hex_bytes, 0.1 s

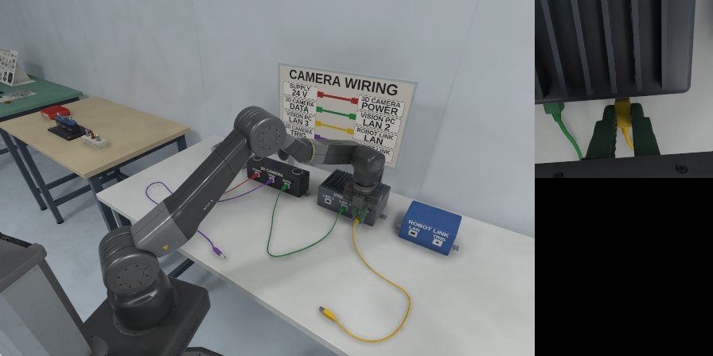R 292 680 789, 0 100 0, 81 0 -59, 14. Base. Camera 727, -1 54 84, 100 2 0

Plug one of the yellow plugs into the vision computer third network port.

820801800800800800F4C800800800
